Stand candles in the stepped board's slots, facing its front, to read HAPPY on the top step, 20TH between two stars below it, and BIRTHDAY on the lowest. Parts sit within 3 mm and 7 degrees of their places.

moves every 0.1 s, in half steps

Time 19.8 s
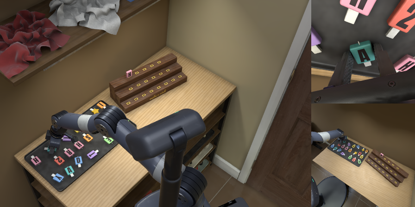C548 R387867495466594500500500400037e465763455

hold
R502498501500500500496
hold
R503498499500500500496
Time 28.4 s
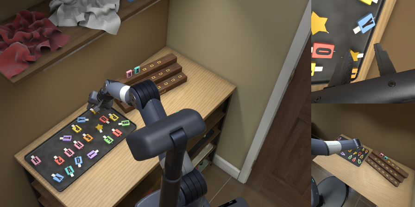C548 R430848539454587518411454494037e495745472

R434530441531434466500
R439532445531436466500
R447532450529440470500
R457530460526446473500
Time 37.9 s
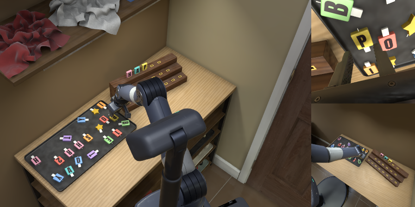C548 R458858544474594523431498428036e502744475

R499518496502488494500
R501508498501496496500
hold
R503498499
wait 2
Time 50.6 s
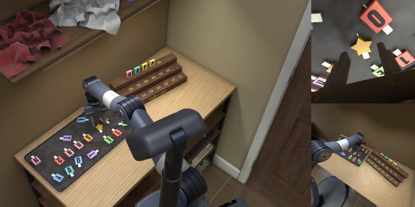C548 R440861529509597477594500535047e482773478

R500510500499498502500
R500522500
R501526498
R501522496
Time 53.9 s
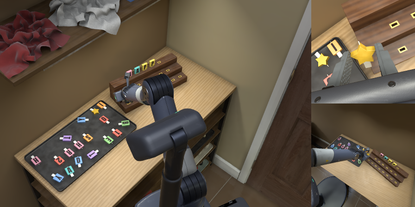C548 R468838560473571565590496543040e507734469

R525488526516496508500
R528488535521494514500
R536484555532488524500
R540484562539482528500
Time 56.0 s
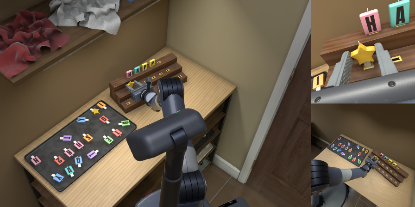C548 R478840580443525578581500559040e520755488

hold
hold
hold
R501506498
R501514498
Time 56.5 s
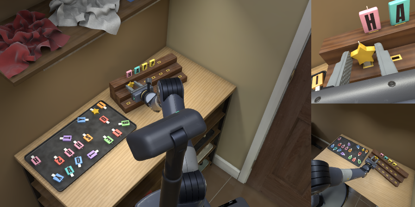C548 R478841580443525578581500559040e520756489

R501514498
R503508499499498502510
R503502499500498500504
R501500498500500500500
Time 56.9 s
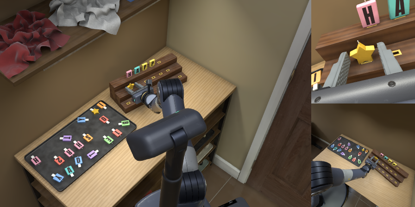C548 R478844580442525578580501560047e520758490

hold
R501496496
R508488490
R515482482497502501500
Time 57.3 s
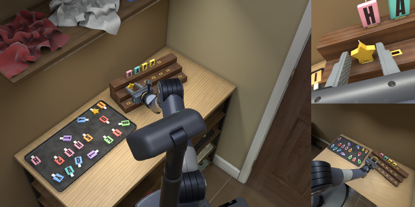C548 R478843579442525578580501560044e520757489

R511482474487506508500
R502486469473512518496
R484488454459518528500
R468490438448524533500
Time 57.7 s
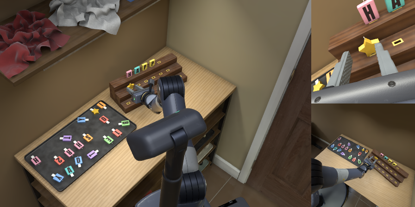C548 R478840572445533577584522550040e519748484

R453494422441528537500
R440498409435530541500
R432502404436532539500
R428504403436534537500
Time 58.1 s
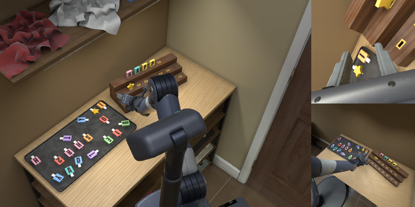C548 R466840554449551569578561512040e511737473

R424508402439536536497
R423510404442538533500
R421510403443538529500
R421512403447540526500
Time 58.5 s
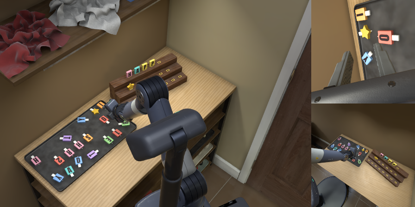C548 R449842533452567557557573462037e501731462

R421514405449542525500
R422516407452542522500
R421518405453544520500
R419520404454546518500
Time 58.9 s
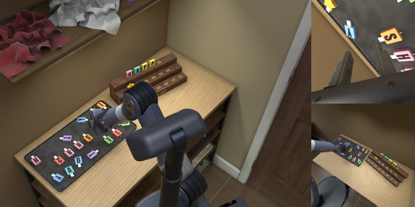C548 R431846514457578545526558423037e491730453

R418522402454552516500
R421522405455556514500
R422524407457560515500
R424528414458560511500
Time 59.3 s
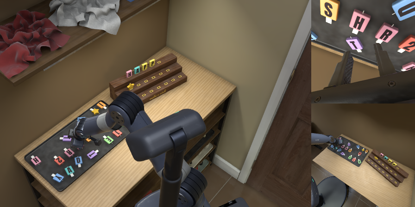C548 R413851493464587534484530406037e479734444

R433528424463560510500
R446530437468558508500
R463526455473550505500
R478522473480538502500
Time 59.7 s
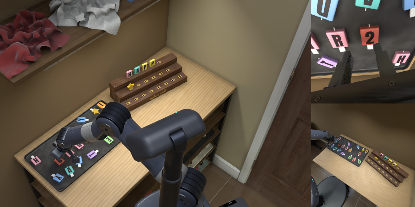C548 R400858480472592525444506417037e469742439

R490516486487526502500
R498510495493516502500
R501504498496508501500
hold
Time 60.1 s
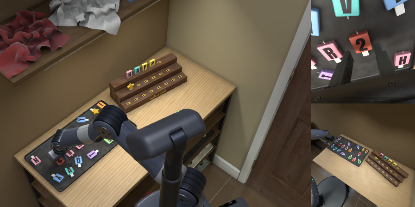C548 R399860478475594523433500426037e467745439

R502498501
hold
hold
R504508499
R506520502501500498500
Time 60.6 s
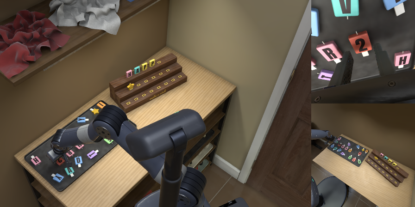C548 R399861478475594522433500426037e467745440

R506526502
R504522501
R503514499
R503504499502500501496
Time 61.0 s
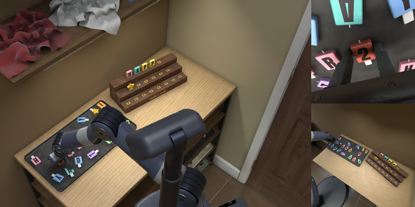C548 R399866478476594523433501426037e465748441

R503500499
R503498499500500500496
R502498501500500500496
hold
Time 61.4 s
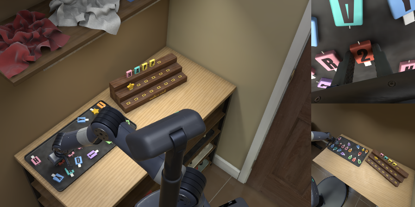C548 R399866478476594523433501426032e465748440

hold
R503498499499500502496
R503486499
R503474499
R506466506492512504500
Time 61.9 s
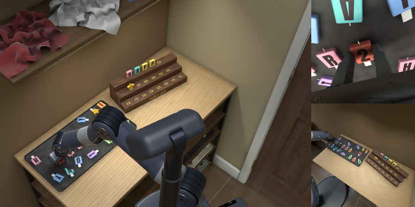C548 R399864478475594523433500426031e466746440

R516466514484526509500
R531466532476540515500
R545466547471550517500
R559466563468558519500
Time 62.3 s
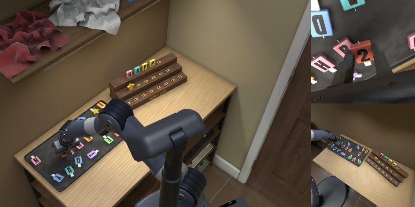C548 R405857485471595515416482449031e473741445

R567466570468564520500
R571468575467566522500
R572472578469564523500
R576474581469564523500
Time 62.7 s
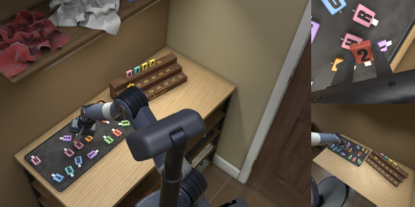C548 R420850501461592509408461500031e486736455

R575474583471566524500
R575474583472564526500
R577476584473564529500
R578476586475564529500
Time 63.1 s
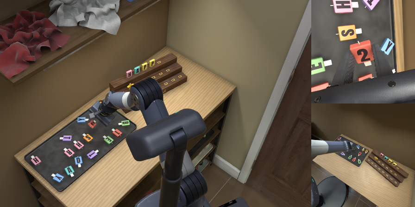C548 R436845519448585512430450551031e499734464

R577478588475564529500
R577478588476562532500
R579480591480562533500
R580480593481562536500
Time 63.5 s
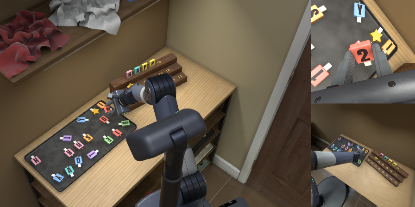C548 R453841539438574525476451584031e511735471

R581482596482562538500
R582482598484562541500
R580482600486560542500
R578486599487558542500
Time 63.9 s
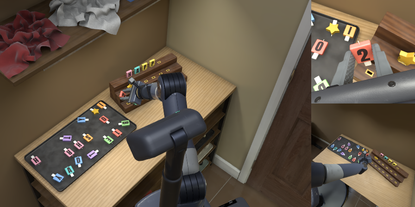C548 R471837560434559547530464588031e521739478

R575486600489556545500
R565490592491552544500
R552496582494546540500
R535502563496536537500
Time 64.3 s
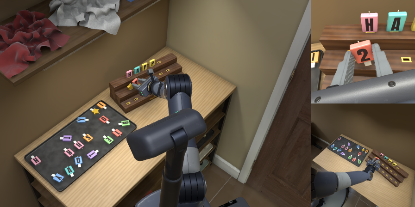C548 R486836580440542568570486570031e527747485

R520504545497526528500
R507504528498516518500
R500502513499510510500
R497500503
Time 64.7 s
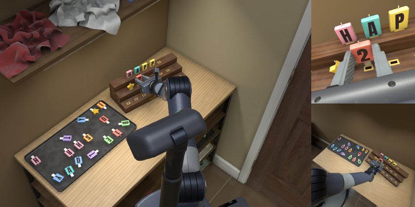C548 R489837588444535575580500559031e527753488

hold
hold
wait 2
R501498498499500502500
R499498497
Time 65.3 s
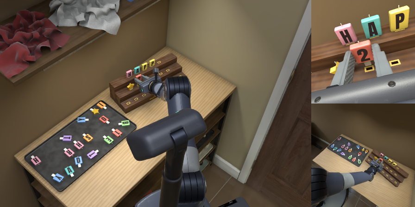C548 R488837588445535576581500559031e527753488

hold
hold
hold
R501506496
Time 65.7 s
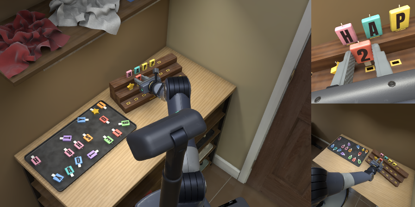C548 R488837588444535576581500559031e527753488

R503512497
R503512497
R501510496
R501510498501500498500
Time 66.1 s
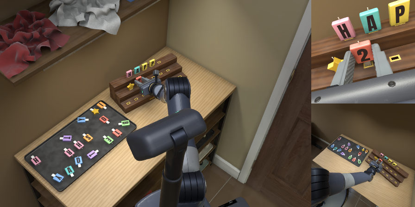C548 R488841587445535576581500559031e527755489

R501510498
R501504498
hold
hold
R501506498
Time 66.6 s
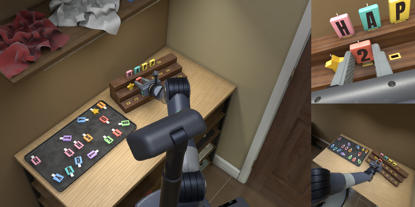C548 R488842587445535576581500559031e526756489

R501512498
R501514498
R501508498500500500510
R501502498500500500504
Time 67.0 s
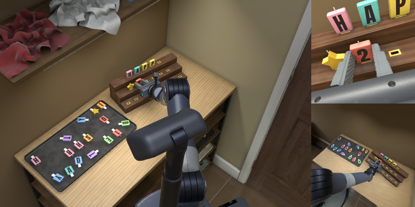C548 R488844587445535576581500559034e526758490

hold
hold
R503496497
R508490490
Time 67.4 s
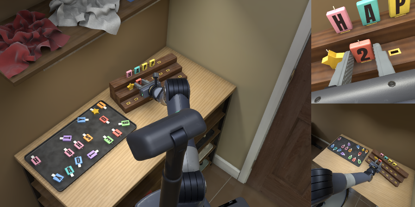C548 R489844587445535575581500559035e526758490

R514482479499498502500
R510476470494492506500
R504476463486484510506
R487478451478474514500
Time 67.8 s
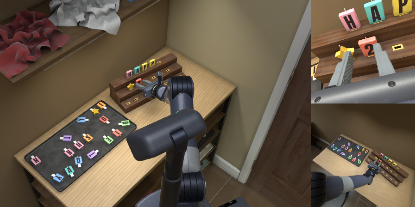C548 R490840580437537568575508565040e530752488

R470482441472466514500
R451488434463458508500
R443494434458454500500
R438502434458456487500
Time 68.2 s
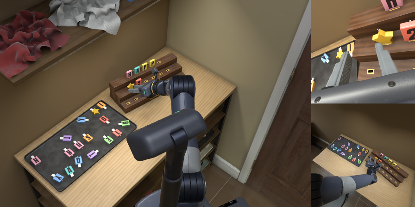C548 R479837567419548534552532579041e530750487

R437508438459458477500
R436510442461462467500
R440514447466470458497
R443518451474478453500
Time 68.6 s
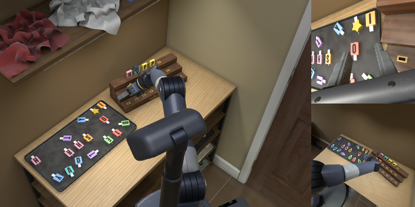C548 R465840555430572498541542581038e521752487

R446520454477482450500
R449524459483488445500
R452528462490494444500
R453532465497498442500
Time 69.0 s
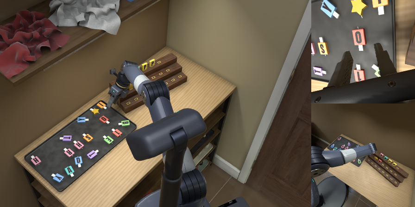C548 R453846547465592484551533580038e506757485

R458538469501502443500
R467540474505506449500
R476542479509510455500
R484540486510510465500
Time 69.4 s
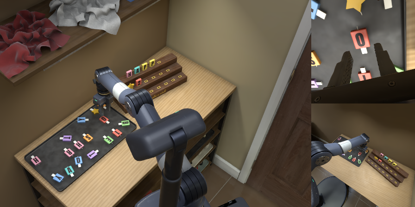C548 R446855542500599488563509577038e490767482

R491536490507508473500
R497526497506504483500
R499516497503502492500
hold
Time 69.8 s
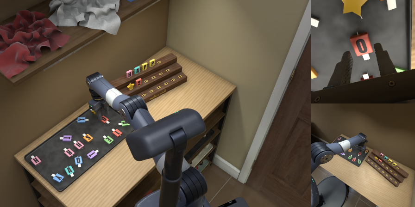C548 R445861541511599491566500576038e485775480

R503500499500500500500
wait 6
R504498499
hold
hold
hold
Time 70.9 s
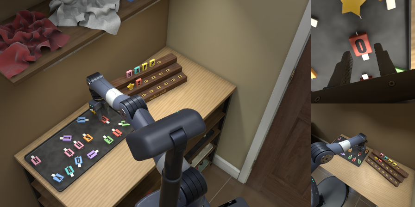C548 R445861541511599491565500576038e485775481

R499512497
R495526496500498500500
R497530497
R500522500
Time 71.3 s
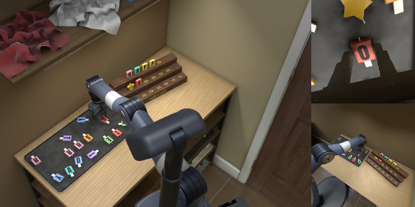C548 R444866541511599491565500576038e484779481

R503512499
R503504499500500500496
hold
R502498501500500500496
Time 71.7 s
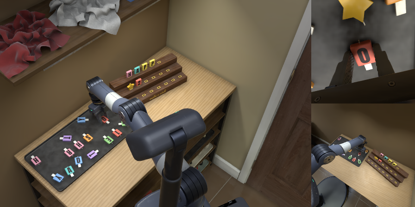C548 R444867541511599490565500576032e484780481

hold
R501498498500500500496
hold
R503496499
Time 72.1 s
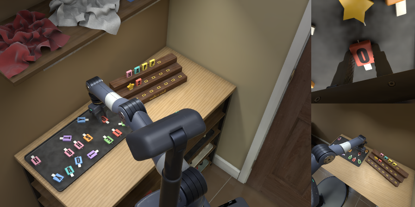C548 R444867541511599490565500576031e484780481

R503486499
R503472499499500502500
R504460499497498509500
R509452503493494519500
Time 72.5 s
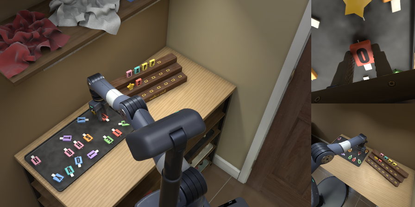C548 R445861541507599489564504577031e485776481

R520446509490492530500
R528442516488492540500
R541442523489494549500
R550444528492496552500
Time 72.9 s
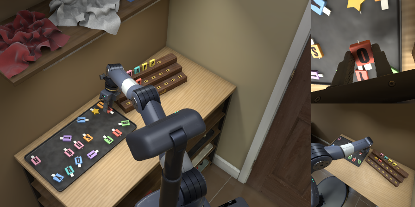C548 R451849545476595482554529579031e497764484

R555450532498500554500
R557456532504502556500
R562458536510506556500
R564462541515512556500
